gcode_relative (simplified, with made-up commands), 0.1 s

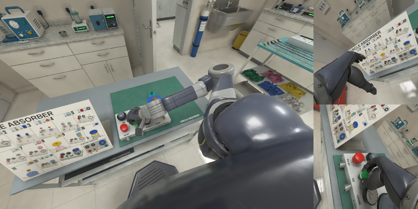R 381 -67 81, 3 2 -100, 81 59 3, 19, tips 14 30 124, 24 64 125, 6 64 125, -10 43 56, -22 42 51. L 319 370 310, 0 0 -100, -100 0 0, 96, tips 15 12 123, 21 -106 124, 4 -106 125, -13 -107 122, -28 -104 102. Base. Head -30 54. Camera 95 -36 627, 51 -30 -81, -50 -86 0

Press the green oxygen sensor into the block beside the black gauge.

T1 G91 G1 X0.1 Y-0.1 Z-3.1 A0.0 B0.0 C0.0 S3.5
T2 G91 G1 X-0.4 Y-0.1 Z0.2
